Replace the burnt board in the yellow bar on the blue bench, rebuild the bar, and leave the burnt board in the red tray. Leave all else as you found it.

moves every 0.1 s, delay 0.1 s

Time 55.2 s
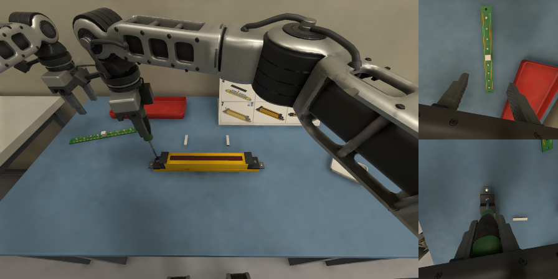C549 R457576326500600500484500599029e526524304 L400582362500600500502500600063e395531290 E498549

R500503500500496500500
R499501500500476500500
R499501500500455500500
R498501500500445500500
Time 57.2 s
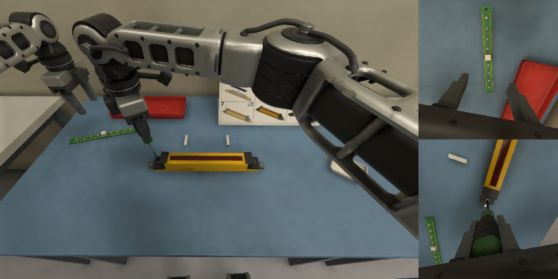C549 R457576325500600500567500426029e526525305 L400582362500600500502500600063e395531290 E498549

R502501500499442500500
R501501500500443500500
R501500500500447500500
R500498501499468500500
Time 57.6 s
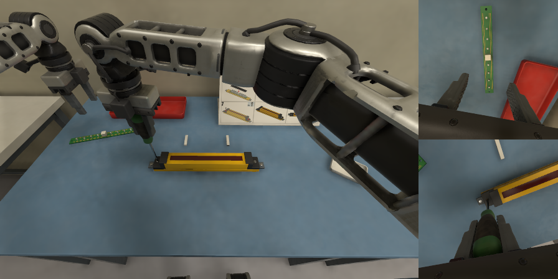C549 R457576325500600501600500502029e527525305 L400582362500600500502500600063e395531290 E498549

R500495500499491500500
R500495499
R500496500500505500500
R500498500500524500500
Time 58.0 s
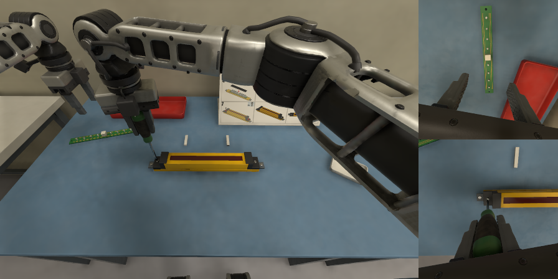C549 R457575325500600500598500519029e527524305 L400582362500600500502500600063e395531290 E498549

R499499499500545500500
R499500499500555499500
R499500499500557500500e499502500
R499500499501557500500
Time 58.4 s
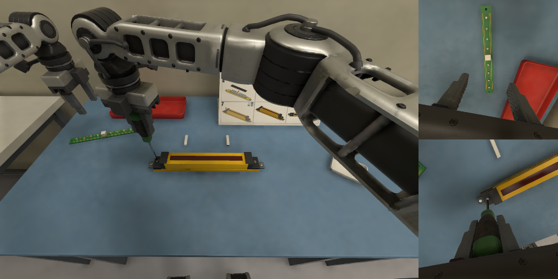C549 R457575324500600500583500445029e526524304 L400582362500600500502500600063e395531290 E498549

R499500500500557500500
R498500500500557500500
R498500500500557500500
R499500501500557500500
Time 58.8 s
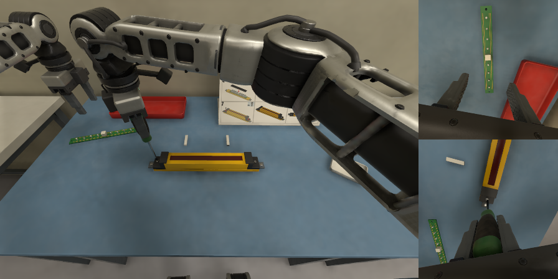C549 R456575324500600500523500403029e526524304 L400582362500600500502500600063e395531290 E498549

R499500501500557500500
R499500501500557500500
R500499502501557500500
R500499502500557500500
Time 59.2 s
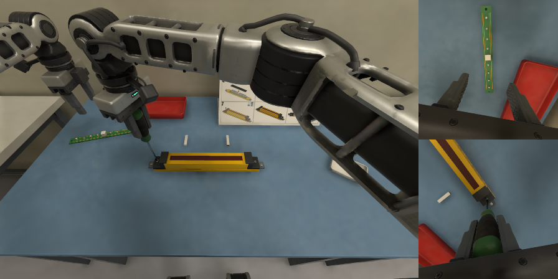C549 R456575325500600500441500419029e525523304 L400582362500600500502500600063e395531290 E498549

R500500501500557500500e499503500
R500500501500558499500
R501500501500557499500
R501500501500557500500
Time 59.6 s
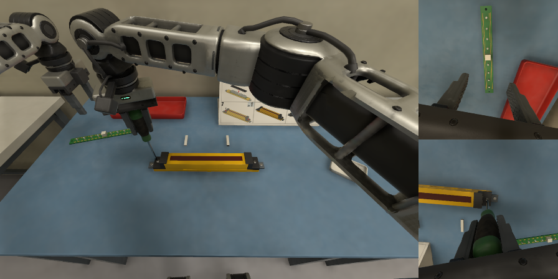C549 R456575326500600500400500492029e525524304 L400582362500600500502500600063e395531290 E498549

R501500501500557500500
R502499501500557500500
R502499500500557500500
R502500500500558500500
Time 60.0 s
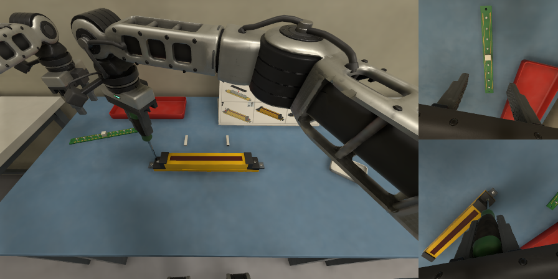C549 R457575326500600500437500577029e526524304 L400582362500600500502500600063e395531290 E498549

R501500500500554500500
R500500500500533500500
R500500500500511500500
R500500500500502500500
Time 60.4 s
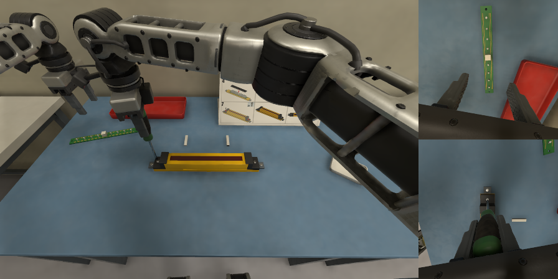C549 R457575326500600500483500599029e526523304 L400582362500600500502500600063e395531290 E498549

hold
hold
R500502500
R500504500
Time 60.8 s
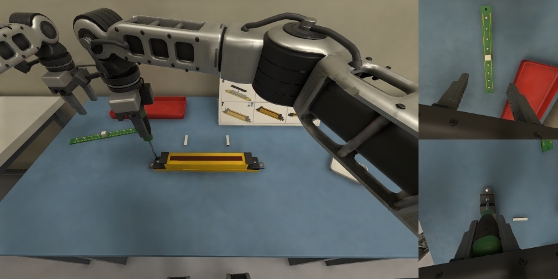C549 R457576326500600500483500599029e526523304 L400582362500600500502500600063e395531290 E498549

R500505500
R500503500500496500500
R499502500500476500500
R498501500500455500500
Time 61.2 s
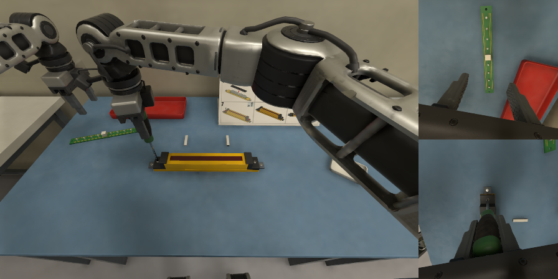C549 R457577326500600500469500595029e526524304 L400582362500600500502500600063e395531290 E498549

R498501500500445500500
R498501500500442501500
R499501499500442501500
R498501499500442501500
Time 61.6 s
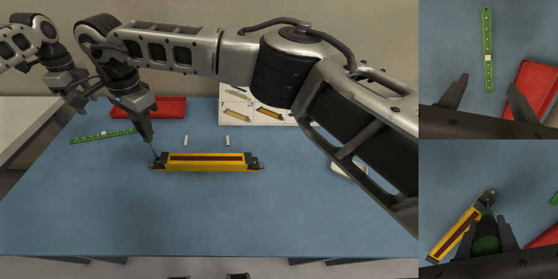C549 R457577326500600500408500540029e525524304 L400582362500600500502500600063e395531290 E498549

R498501499500442500500
R498501499500442500500
R499501499499442501500
R500501499499442501500
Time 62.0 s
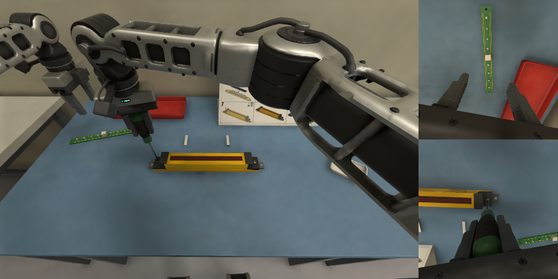C549 R456577325500600500416500446029e525524304 L400582362500600500502500600063e395531290 E498549

R500501498499443501500
R500501498500443500500
R500501498499442500500
R501501499499442500500
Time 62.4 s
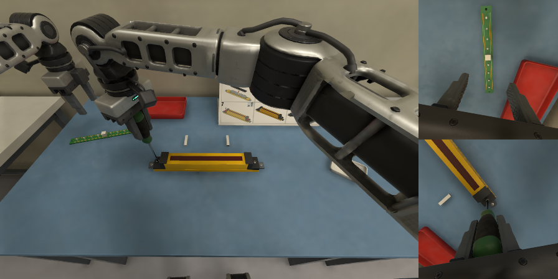C549 R456577325500600501487501401029e525524304 L400582362500600500502500600063e395531290 E498549

R501501499499442501500
R501501499499443500500
R501501499499443500500
R501500499499442500500
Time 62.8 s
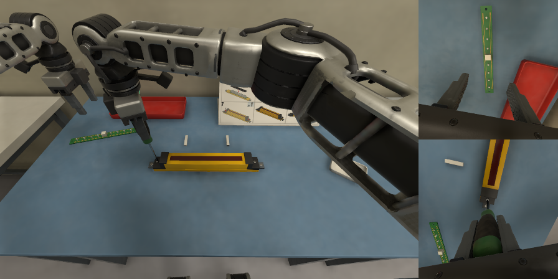C549 R457577325500600500567500426029e526525304 L400582362500600500502500600063e395531290 E498549

R502500500499442500500
R501500500499442500500
R501500500499442500500
R501500500500447500500
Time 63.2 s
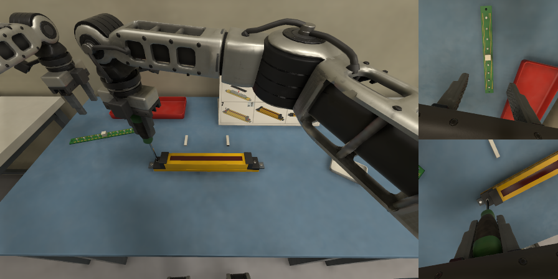C549 R457576325500600500600500503029e527525305 L400582362500600500502500600063e395531290 E498549

R501498500500468500500
R500495500499491500500
R500495500
R500497500500505500500
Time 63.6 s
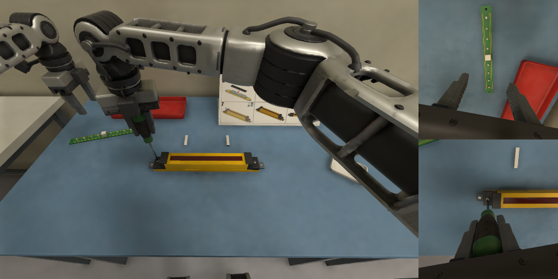C549 R457575325500600499598500519029e527524305 L400582362500600500502500600063e395531290 E498549

R500498500500524500500
R499499500500546500500
R499500499500555499500
R499500499500556499500e499503499
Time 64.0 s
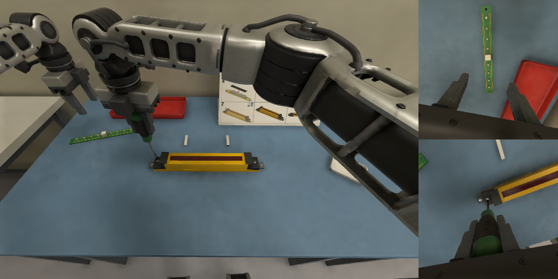C549 R457575325500600499589499454029e526524304 L400582362500600500502500600063e395531290 E498549

R499500499501557500500
R498500500501557500500
R498499500500557500500
R499500500500557500500
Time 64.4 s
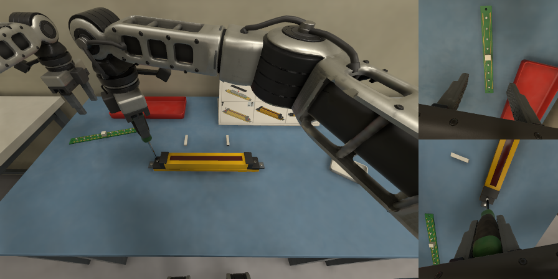C549 R456575324500600500524500403029e526524304 L400582362500600500502500600063e395531290 E498549

R499500501500557500500
R499500501500557500500
R499500501501558500500
R500500502501558500500
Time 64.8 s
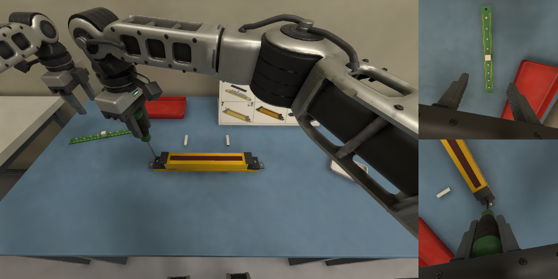C549 R456575325500600500441500419029e525523304 L400582362500600500502500600063e395531290 E498549

R500499502500557500500
R500499502500557500500
R500500501500557500500
R501500501500557500500
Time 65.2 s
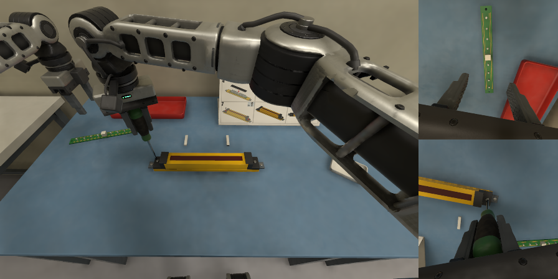C549 R456575326500600500402500481029e525523304 L400582362500600500502500600063e395531290 E498549

R501500501500557500500
R501500501500557500500
R501499501500557500500
R502499500500557500500e502501501
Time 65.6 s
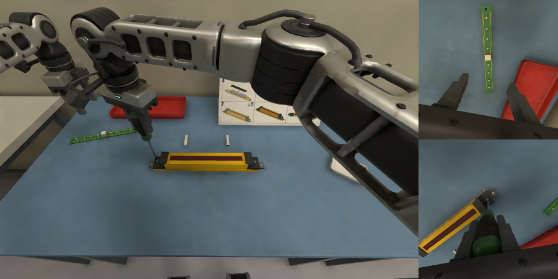C549 R457575326500600500422500562029e525522304 L400582362500600500502500600063e395531290 E498549

R502500500500557499500
R501500500500554499500
R500500499500534500500
hold
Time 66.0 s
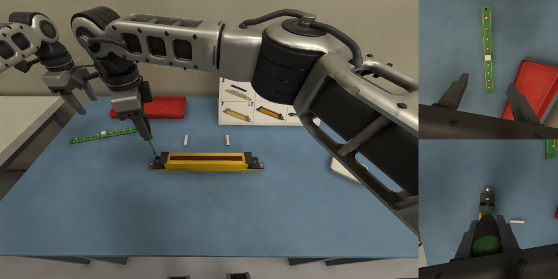C549 R457575326500600500482500598029e526522304 L400582362500600500502500600063e395531290 E498549

hold
R500499500500500500500
hold
R500500500
R500502500
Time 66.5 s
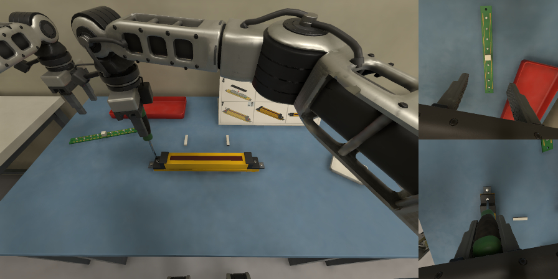C549 R457575326500600500483500599029e526522304 L400582362500600500502500600063e395531290 E498549

R500505501
R500505501
R500503500500497500500
R499502500500477500500
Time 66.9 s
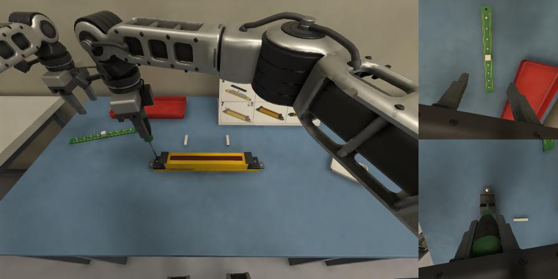C549 R457576326500600500477500597029e526523304 L400582362500600500502500600063e395531290 E498549

R499502500500455500500
R499501500500445501500
R499502500500443501500
R498502500500443501500
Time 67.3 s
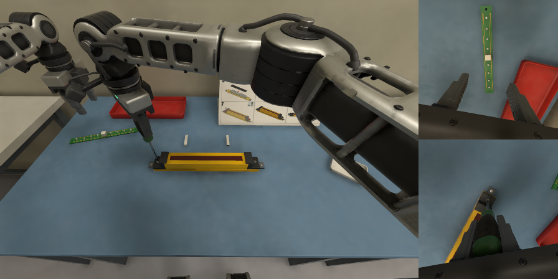C549 R457576326500600500420500559029e525523304 L400582362500600500502500600063e395531290 E498549

R498502499500443500500
R498502499500443500500
R499502499500443501500
R499502499499443501500
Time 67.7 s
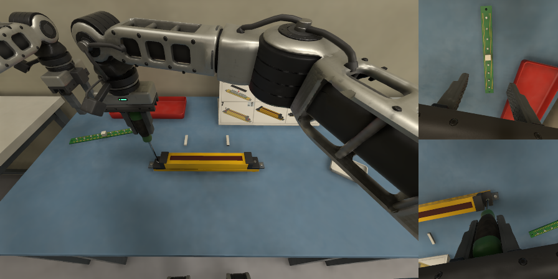C549 R456576326500600500405500468029e525524304 L400582362500600500502500600063e395531290 E498549

R499502499499443501500
R499502498500443500500
R500502498500444500500
R500502498499443501500
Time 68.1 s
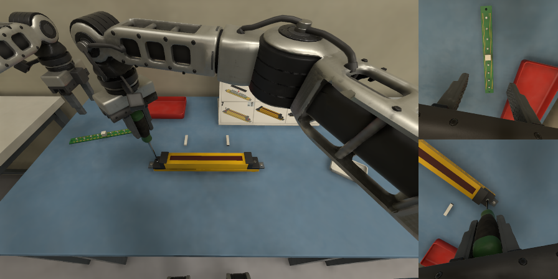C549 R456576325501600501451501413029e525524304 L400582362500600500502500600063e395531290 E498549

R501502499499443501500
R501502499499443500500
R501502499499443500500
R501502499499443500500
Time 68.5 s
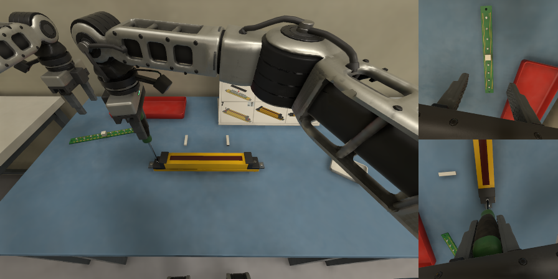C549 R457576325500600500534500406029e526524304 L400582362500600500502500600063e395531290 E498549

R501502500499443500500
R501502500499443500500
R501502500500443500500
R501502500500443500500
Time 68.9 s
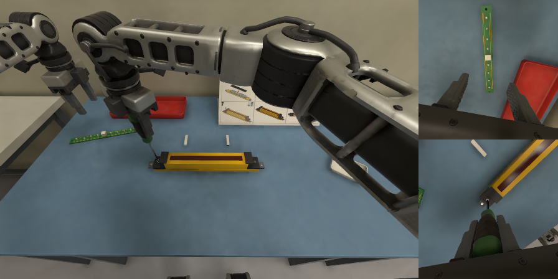C549 R457576325500600500597500474029e526524305 L400582362500600500502500600063e395531290 E498549

R501502501499443500500
R501502502499443500500
R501501502500443500500
R501501501500444500500
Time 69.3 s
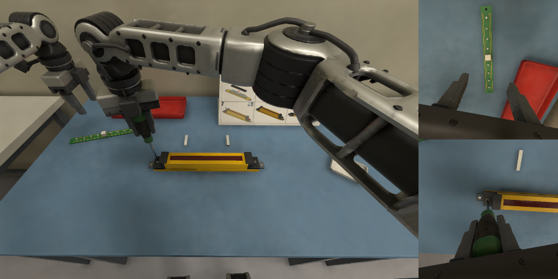C549 R457576325500600500588500547029e527524305 L400582362500600500502500600063e395531290 E498549

R500501501500448500500
R500501501500467500500
hold
hold
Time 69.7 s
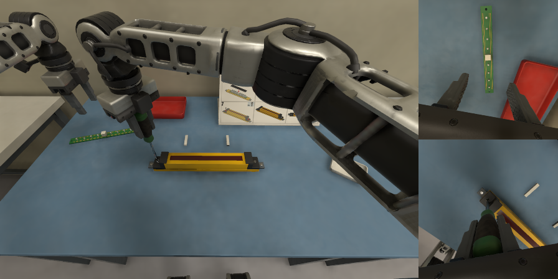C549 R458576326500600500555500584029e527525305 L400582362500600500502500600063e395531290 E498549

hold
R500496500500502500500
R500490500500503500500
R500478500501504500500
R502471500500505500500
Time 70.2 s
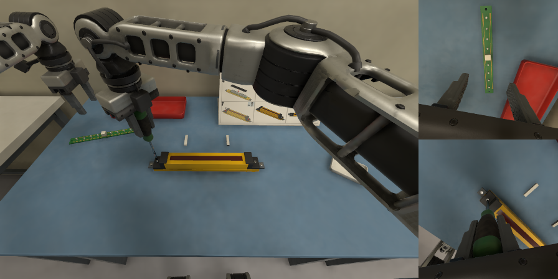C549 R458571326500600500558500582029e527522304 L400582362500600500502500600063e395531290 E498549

R507478499500513500500
R513490498500525500500
R519497498500537500500
R523499497500546500500
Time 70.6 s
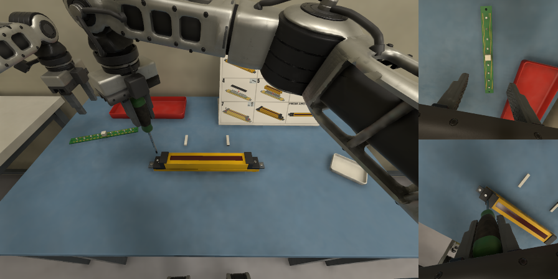C549 R463565325500600500583500556029e532519306 L400582362500600500502500600063e395531290 E498549

R525500496500550499500
R526501496499552500500e526503507
R526501497499552500500
R526500497500552500500
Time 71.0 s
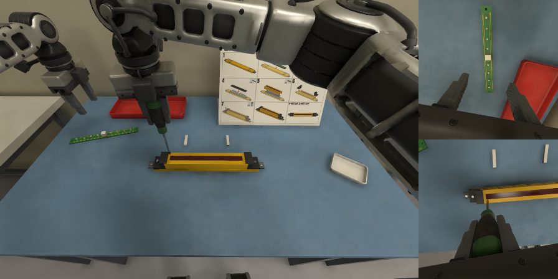C549 R473566323500600500600500493029e544520309 L400582362500600500502500600063e395531290 E498549

R526500496500552500500
R526500496500552500500
R526500497500552500500
R526500497500553500500
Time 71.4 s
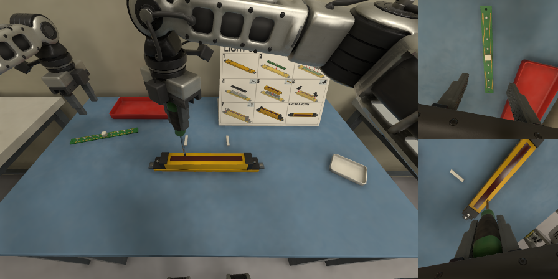C549 R485566321500600500558501419029e556519309 L400583362500600500502500600063e395531290 E498549

R526500496499553500500
R526500496499552500500
R526500497500552499500
R526500497500552499500
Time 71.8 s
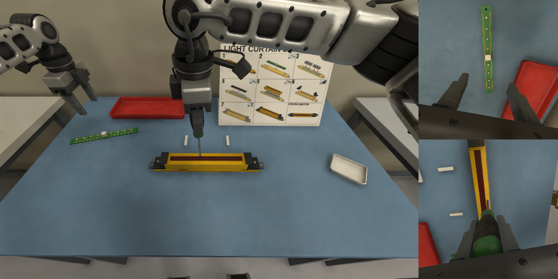C549 R495566320499600500493500400029e568518308 L400583362500600500502500600063e395531290 E498549

R526500497500552500500
R526500497500552500500
R526500496500552500500e525494491
R526500496500552500500e524494490
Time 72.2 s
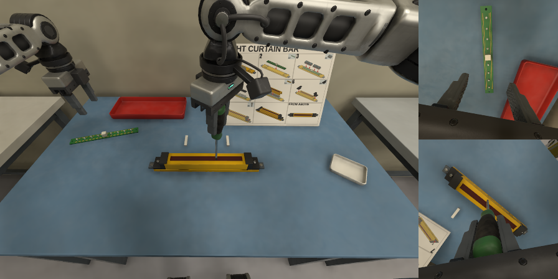C549 R507566318500600500424500435029e579516304 L400582362500600500502500600063e395531290 E498549

R526500497500552500500e524495489
R526500497499552500500e522496489
R525500496499552500500e522496488
R526500496500552499500
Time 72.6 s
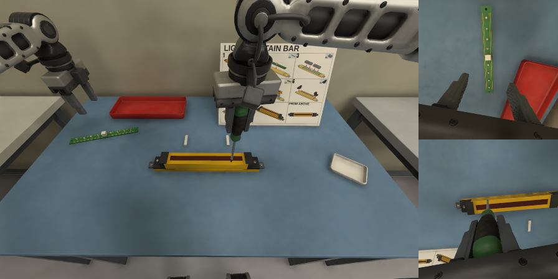C549 R518566316499600500400499508029e590514299 L400582362500600500502500600063e395531290 E498549

R526500497500552499500
R526500497500552500500
R525500497500550500500
R523500497500547500500
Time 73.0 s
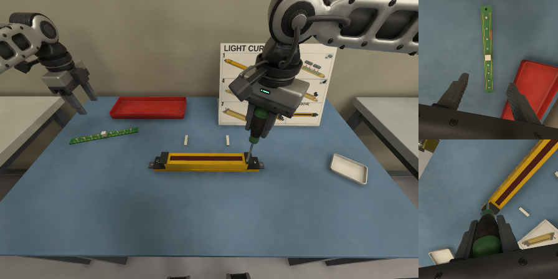C549 R529566315500600501435499576029e600514292 L400582362500600500502500600063e395531290 E498549

R518500497499536500500
R512500498499524500500
R506500499500513499500
hold
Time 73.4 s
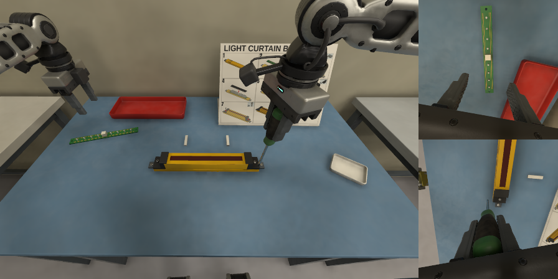C549 R536567314500600500477500597029e604514288 L400582362500600500502500600063e395531290 E498549

hold
R501502510500506500500e498497501
R501506520500512500500
R501511523500515500500
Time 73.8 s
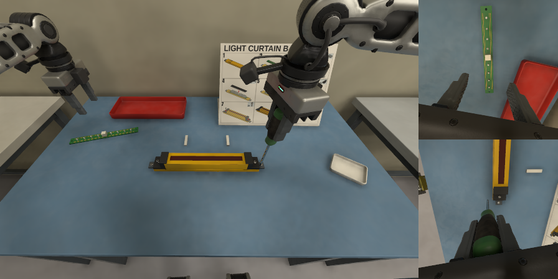C549 R537568318500600500488500599029e603514289 L400582362500600500502500600063e395531290 E498549

R501516521500514500500
R501517514501509500500
R500515505
R500509500
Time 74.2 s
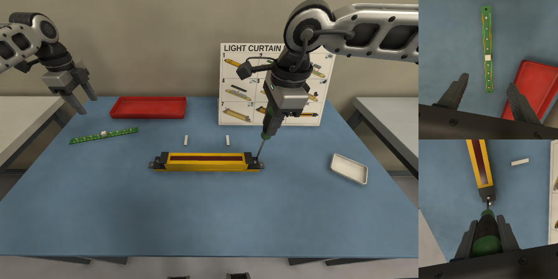C549 R537574324500600500502500600029e601516291 L400582362500600500502500600063e395531290 E498549

hold
R500500500
hold
R500500500
R500503500
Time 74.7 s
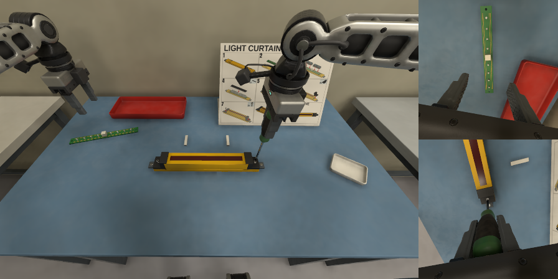C549 R537576324500600501501499600029e602517291 L400582362500600500502500600063e395531290 E498549

R500506500499500500500
R500505500
R500503500500496500500
R500503500500476500500
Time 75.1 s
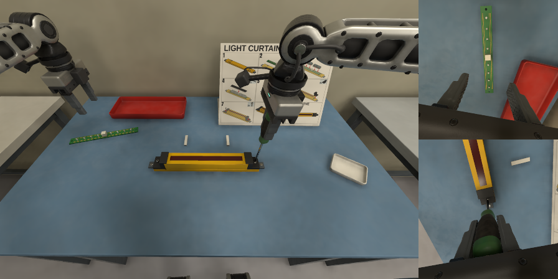C549 R537577324500600500499500600029e601518291 L400582362500600500502500600063e395531290 E498549

R500503500500454500500
R499503500499444500500
R499503500499442500500e501501500
R499503500499442500500
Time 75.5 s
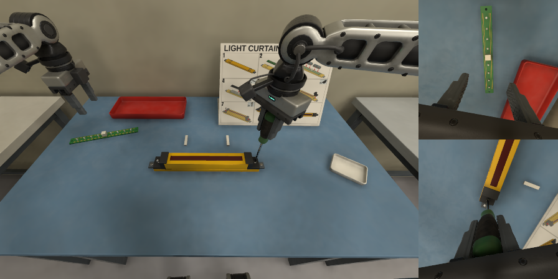C549 R537577324500600500423500564029e601519292 L400582362500600500502500600063e395531290 E498549

R500503499499442500500
R500503499500442500500
R500503499499442500500
R500502499499442500500e500500500
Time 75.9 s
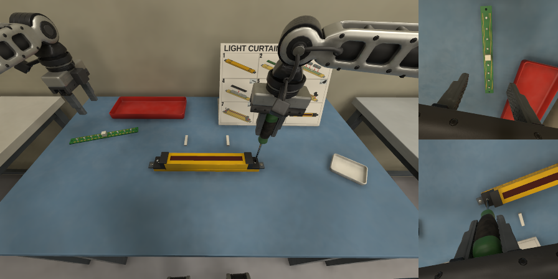C549 R537577324500600500400500494029e601520292 L400582362500600500502500600063e395531290 E498549

R500502499500442500500
R500502499500442500500
R500502499499442500500
R501502499500442500500
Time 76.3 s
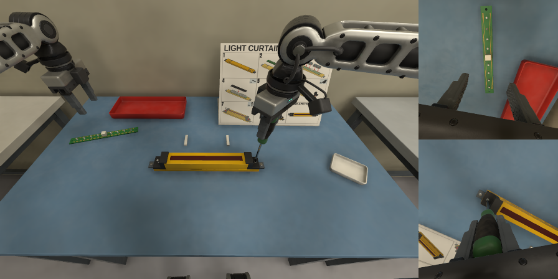C549 R536577324500600500449500414029e601521292 L400582362500600500502500600063e395531290 E498549

R501502499500442500500
R501502500500442500500e500500500
R501502500500442500500
R501502500500442500500
